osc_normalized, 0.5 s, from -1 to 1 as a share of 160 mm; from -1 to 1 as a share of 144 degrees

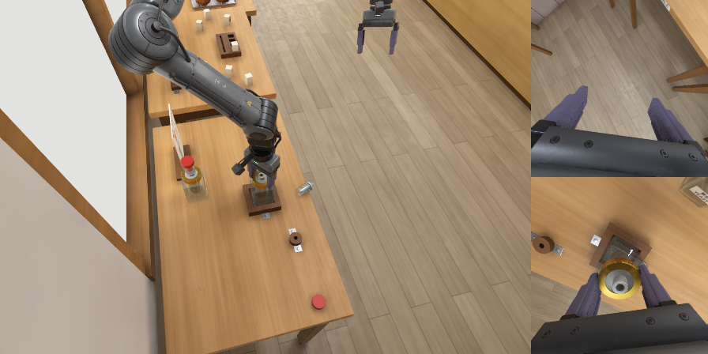R 276 -465 134, 0 0 -100, -97 23 0, 58. L 467 69 296, 24 -39 -89, -96 6 -28, 94. Base. Camera 485 -956 944, -21 51 -83, 92 39 1

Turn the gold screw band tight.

[0.000, 0.000, -0.005, 0.000, 0.000, -0.405, -0.03, 0.000, 0.000, 0.000, 0.000, 0.000, 0.000, -1.00, 0.000, 0.000, 0.000]
